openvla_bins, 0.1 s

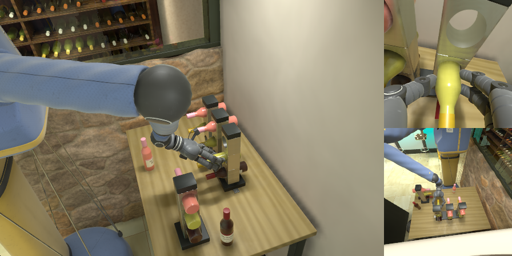R 100 126 1212, 83 35 44, 28 41 -86, 39, tips 0 -31 176, 15 30 178, -15 30 178. Base. Camera 1010, -8 -79 -61

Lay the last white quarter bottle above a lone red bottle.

128 128 129 128 128 129 40 128 122 130 128 133 130 128 133 129 128 128 128
